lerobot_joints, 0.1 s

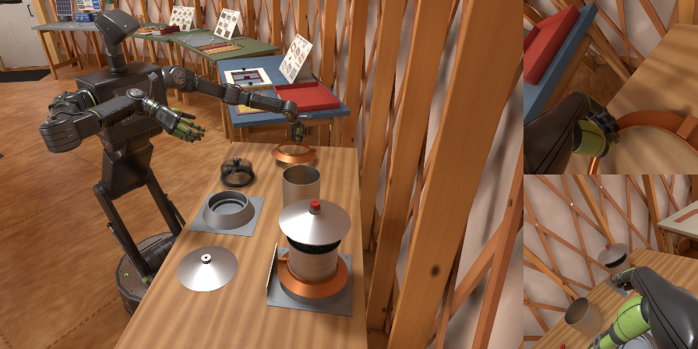R joints 97 29 -88 139 -148 84 -17, 410 49 430, 34 81 -48, 91 -41 -6, 96, tips 15 -12 123, 21 106 124, 4 106 125, -13 107 122, -28 104 102. L joints 12 61 -5 56 32 -75 84, 338 722 68, 4 -13 -99, 25 -96 14, 0, tips 15 -40 124, 21 -53 125, 4 -52 124, -12 -46 120, -27 -50 109. Torso joints 447. Base. Camera 1385 -637 943, -59 61 -53, 73 68 -4
{"right_j1.pos": 96.8, "right_j2.pos": 29.2, "right_j3.pos": -88.2, "right_j4.pos": 139.0, "right_j5.pos": -147.5, "right_j6.pos": 83.9, "right_j7.pos": -17.1, "right_grip.pos": 100, "right_thumb_x.pos": 14.9, "right_thumb_y.pos": -12.0, "right_thumb_z.pos": 123.1, "right_index_x.pos": 21.1, "right_index_y.pos": 105.6, "right_index_z.pos": 124.2, "right_middle_x.pos": 3.9, "right_middle_y.pos": 106.3, "right_middle_z.pos": 125.3, "right_ring_x.pos": -12.5, "right_ring_y.pos": 106.7, "right_ring_z.pos": 121.6, "right_little_x.pos": -28.2, "right_little_y.pos": 104.4, "right_little_z.pos": 102.2, "left_j1.pos": 11.7, "left_j2.pos": 60.7, "left_j3.pos": -5.5, "left_j4.pos": 56.1, "left_j5.pos": 32.5, "left_j6.pos": -74.9, "left_j7.pos": 84.3, "left_grip.pos": 0, "left_thumb_x.pos": 15.3, "left_thumb_y.pos": -39.7, "left_thumb_z.pos": 123.7, "left_index_x.pos": 21.4, "left_index_y.pos": -52.6, "left_index_z.pos": 124.7, "left_middle_x.pos": 4.2, "left_middle_y.pos": -52.0, "left_middle_z.pos": 124.5, "left_ring_x.pos": -12.0, "left_ring_y.pos": -46.3, "left_ring_z.pos": 120.2, "left_little_x.pos": -27.2, "left_little_y.pos": -50.5, "left_little_z.pos": 109.3, "t1.pos": 447.5, "forward.pos": 0.0, "left.pos": 0.0, "turn_left.pos": 0.0}

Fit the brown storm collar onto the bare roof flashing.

{"right_j1.pos": 96.8, "right_j2.pos": 29.2, "right_j3.pos": -88.2, "right_j4.pos": 139.1, "right_j5.pos": -147.6, "right_j6.pos": 83.9, "right_j7.pos": -17.1, "right_grip.pos": 100, "right_thumb_x.pos": 14.9, "right_thumb_y.pos": -12.0, "right_thumb_z.pos": 123.1, "right_index_x.pos": 21.1, "right_index_y.pos": 105.6, "right_index_z.pos": 124.3, "right_middle_x.pos": 3.9, "right_middle_y.pos": 106.3, "right_middle_z.pos": 125.3, "right_ring_x.pos": -12.6, "right_ring_y.pos": 106.7, "right_ring_z.pos": 121.6, "right_little_x.pos": -28.2, "right_little_y.pos": 104.3, "right_little_z.pos": 102.2, "left_j1.pos": 11.5, "left_j2.pos": 60.8, "left_j3.pos": -5.3, "left_j4.pos": 56.3, "left_j5.pos": 32.7, "left_j6.pos": -75.1, "left_j7.pos": 84.2, "left_grip.pos": 0, "left_thumb_x.pos": 21.1, "left_thumb_y.pos": -79.1, "left_thumb_z.pos": 99.9, "left_index_x.pos": 18.9, "left_index_y.pos": -30.0, "left_index_z.pos": 111.9, "left_middle_x.pos": 4.9, "left_middle_y.pos": -41.9, "left_middle_z.pos": 118.7, "left_ring_x.pos": -11.6, "left_ring_y.pos": -44.0, "left_ring_z.pos": 119.0, "left_little_x.pos": -27.1, "left_little_y.pos": -50.4, "left_little_z.pos": 109.3, "t1.pos": 447.5, "forward.pos": 0.1, "left.pos": -0.1, "turn_left.pos": 0.0}
